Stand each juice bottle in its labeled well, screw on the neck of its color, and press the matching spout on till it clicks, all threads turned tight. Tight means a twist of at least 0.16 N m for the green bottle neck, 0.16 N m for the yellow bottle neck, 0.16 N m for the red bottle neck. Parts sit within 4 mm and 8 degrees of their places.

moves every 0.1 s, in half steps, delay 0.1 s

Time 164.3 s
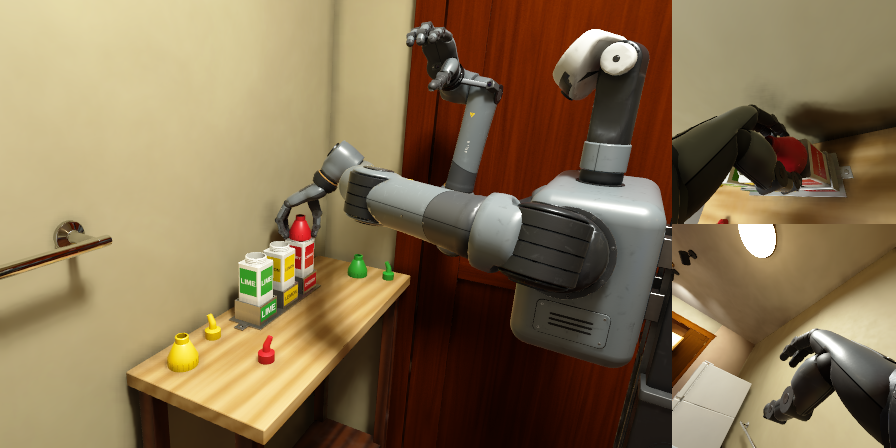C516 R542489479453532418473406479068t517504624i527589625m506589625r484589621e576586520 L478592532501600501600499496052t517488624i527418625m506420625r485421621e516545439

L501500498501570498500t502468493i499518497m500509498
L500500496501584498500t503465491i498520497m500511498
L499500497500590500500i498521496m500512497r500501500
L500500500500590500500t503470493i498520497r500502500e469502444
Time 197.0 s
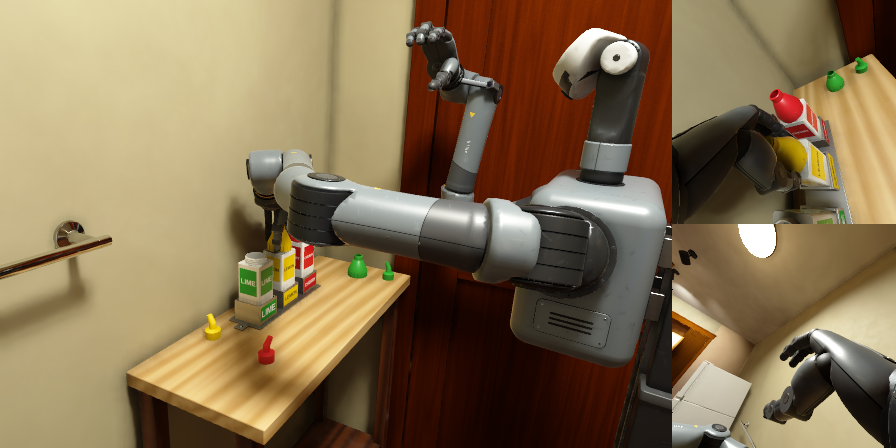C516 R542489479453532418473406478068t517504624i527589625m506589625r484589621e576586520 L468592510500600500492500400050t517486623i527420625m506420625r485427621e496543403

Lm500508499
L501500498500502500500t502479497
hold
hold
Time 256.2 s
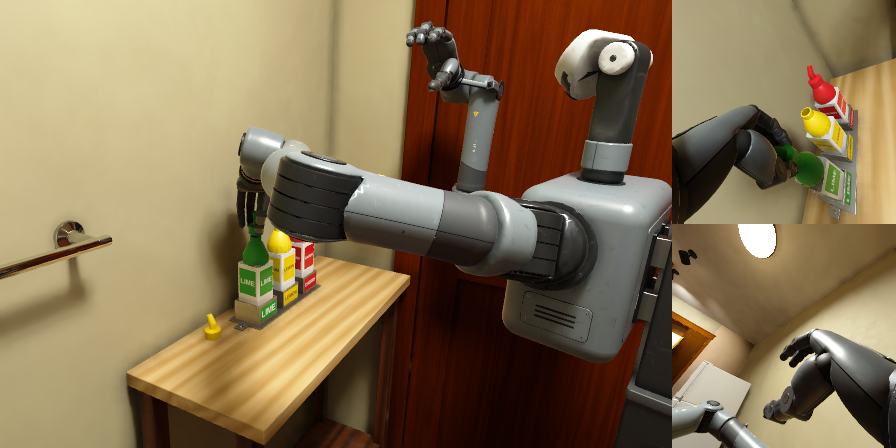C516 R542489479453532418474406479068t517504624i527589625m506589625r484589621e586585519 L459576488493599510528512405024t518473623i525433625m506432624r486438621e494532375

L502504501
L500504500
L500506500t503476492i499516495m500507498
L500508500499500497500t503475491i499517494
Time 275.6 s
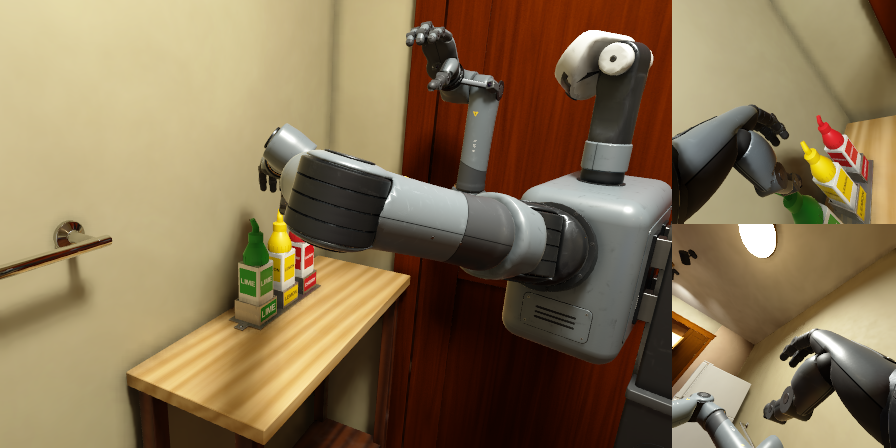C516 R542489478453532418474406479068t517504624i527589625m506589625r484589621e586585519 L472560489489588546527547416056t517489623i527417624m506417625r484417621e501529361

R501500503 L509502466515502501500
L507502479509502500500
hold
hold
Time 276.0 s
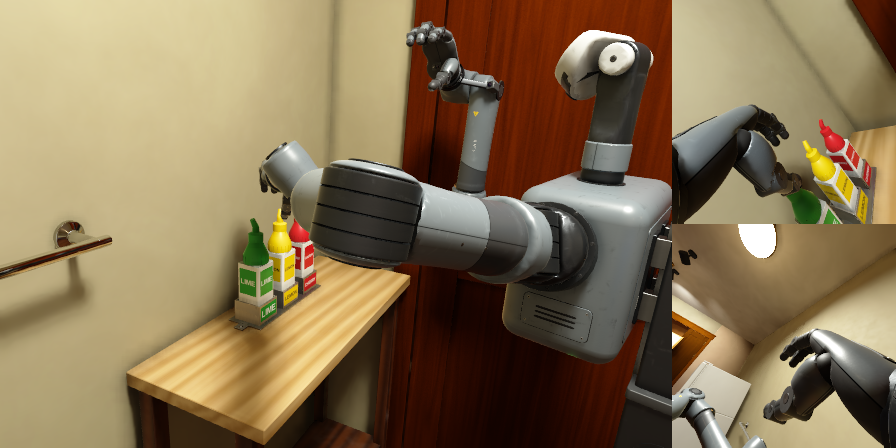C516 R542489479453532418474406479068t517504624i527589625m506589625r484589621e586585519 L473559482488583555526556421056t517489623i527417624m506417625r484417621e508530351

L500502500
R500500500
hold
hold
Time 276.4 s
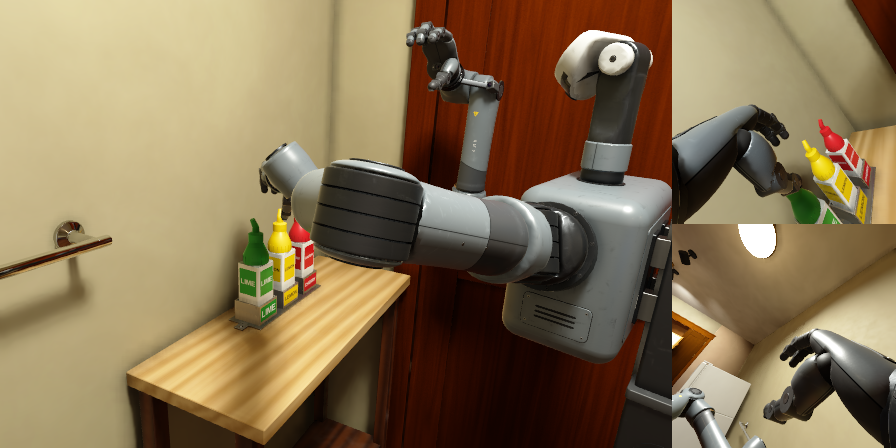C516 R542489479453532418474406479068t517504624i527589625m506589625r484589621e586585519 L473560482488583555526556421056t517489623i527417624m506417625r484417621e508530351

L509486480t500502500i500499500m500498500r500498500
L517470457t500508501i501493501m500492500r499493500
L524458440t500512501i501489501m500488500r499489500
L526456436i501491500
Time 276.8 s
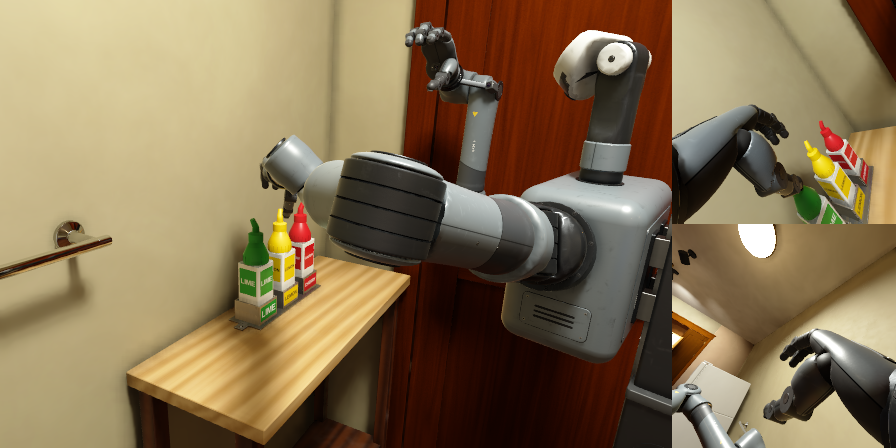C516 R542489479453532418473406479068t517504624i527589625m506589625r484589621e586585519 L475556476488583555526556421066t517494624i527412625m506412625r484412621e512527347

L522464448
L516476466
L508488481
hold
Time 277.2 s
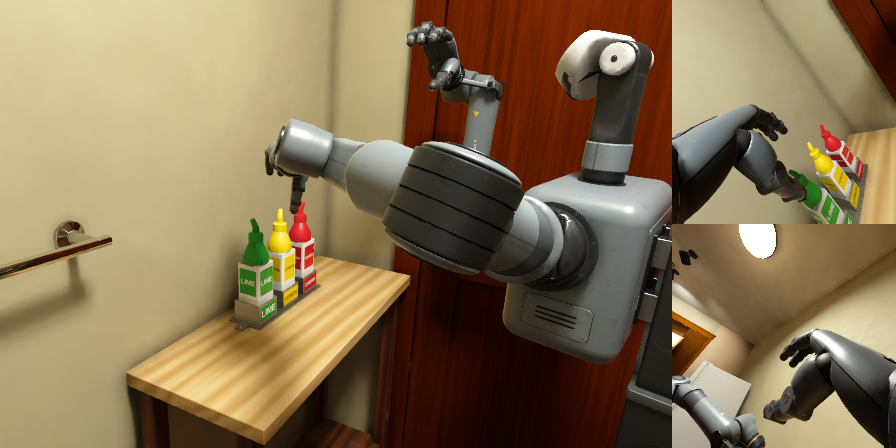C516 R542489479453532418474406479068t517504624i527589625m506589625r484589621e586585519 L479549466488583555526556421080t517502624i528406625m506405625r483405621e524524338

L501500503
L500500500
L500500500
L500500500
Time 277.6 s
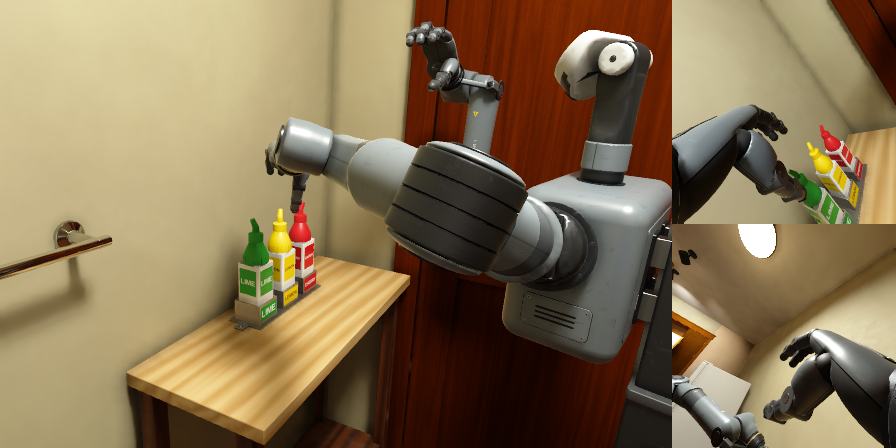C516 R542489479453532418474406479068t517504624i527589625m506589625r484589621e586585519 L479548465488583555526556421080t517502624i528405625m506405625r483405621e525524338

hold
hold
hold
hold
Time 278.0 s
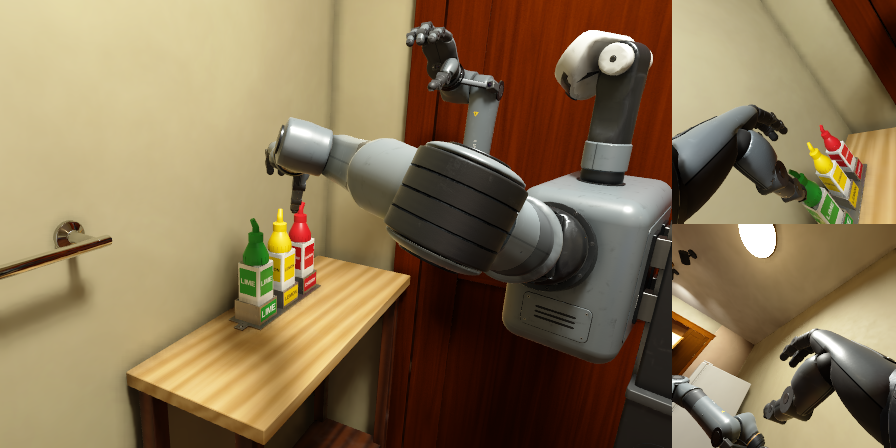C516 R542489479453532418474406479068t517504624i527589625m506589625r484589621e586585519 L479549466488583555526556421080t517502624i528405625m506405625r483405621e525524338

hold
hold
hold
hold
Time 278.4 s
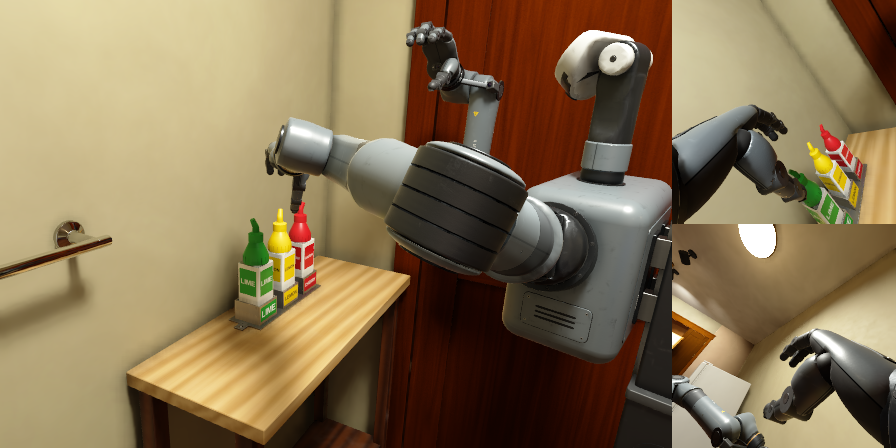C516 R542489479453532418474406479068t517504624i527589625m506589625r484589621e586585519 L479549466488583555526556421080t517502624i528405625m506405625r483405621e525524338

done
